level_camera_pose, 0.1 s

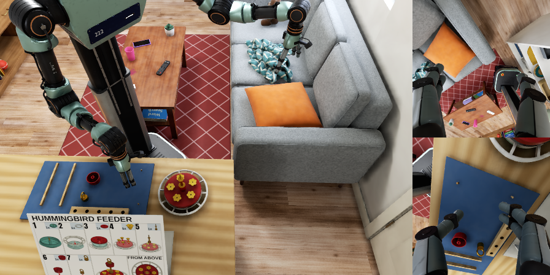R -334 1009 569, -1 100 0, 35 0 -94, 64, tips 0 -41 145, 12 39 147, -12 40 147. L 329 835 1022, 0 100 0, -67 0 -74, 126, tips 0 75 145, 12 -74 147, -12 -74 147. Base. Camera 1111, -2 80 60, 100 3 0
R416752392499600500535500406064t500500500i500500500m500500500 L582709505500600500433500426126t500500500i500500500m500500500 B500500500

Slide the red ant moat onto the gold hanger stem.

R403753394499600500543500410064 L582709506500600500433500426126
